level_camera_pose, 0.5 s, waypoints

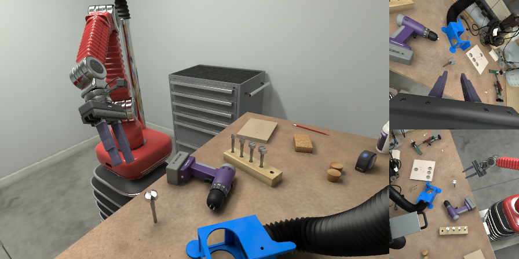R -209 344 517, 39 74 -55, -32 -45 -83, 42. Camera 524, -2 45 89, 100 5 0
R448586379539574445468455417042

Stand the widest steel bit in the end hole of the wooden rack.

R452601374562567459446497416034
